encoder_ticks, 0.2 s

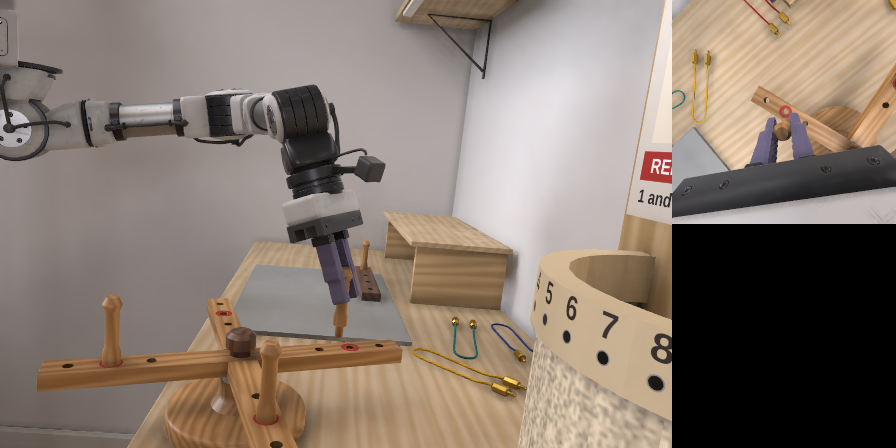R joints 13 100 92 90 97 73 -47, 579 -541 152, 20 -32 -93, -85 -53 0, 17. Torso joints 625. Base. Camera 247 -1033 331, 53 83 -16, 85 -52 9
2191,3181,3090,3076,3148,2879,1509,17,625,0,0,2048

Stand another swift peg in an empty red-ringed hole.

2195,3179,3091,3068,3148,2878,1513,0,625,0,0,2048
